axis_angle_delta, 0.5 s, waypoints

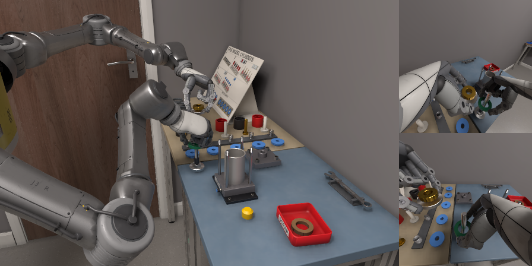R 621 52 100, 13 49 -86, 94 -34 -5, 29, tips 13 17 134, 16 77 136, 7 48 69, -11 46 61. L 650 130 179, -22 -60 -77, -94 33 0, 28, tips 13 -17 134, 17 -75 136, 7 -48 68, -11 -47 60. Base. Camera 444 -740 500, 21 89 -42, 97 -24 -2

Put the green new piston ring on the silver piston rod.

right position: 0.0 0.0 -5.6; rotation: 0.76 -0.48 -0.44 0.1; gripper: 1.4; thumb: -0.3 0.9 -0.1; index: 0.0 -0.8 -0.2; middle: 0.0 0.0 0.0; ring: 0.0 -0.1 0.1
left position: 0.0 0.0 0.0; gripper: 1.3; thumb: 0.1 -1.2 -0.2; index: 0.1 1.2 -0.2; middle: 0.0 0.0 0.0; ring: 0.0 0.0 0.0
base: 0.0 0.0 0.0
